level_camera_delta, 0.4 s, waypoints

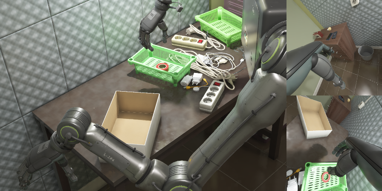R -17 1019 1686, 14 98 13, -87 19 -45, 52, tips 18 20 148, 25 90 150, 5 89 149, -15 90 145, -33 94 130. L -349 966 886, 0 100 0, 100 0 -6, 114, tips 18 13 147, 25 -124 148, 5 -124 149, -15 -125 145, -33 -123 122. Camera 1251, -5 61 79, 100 8 0

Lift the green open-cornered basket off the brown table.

R467581521511441482496t500503500i500499499m500499500r500499500l500498500 L500500500500500500500
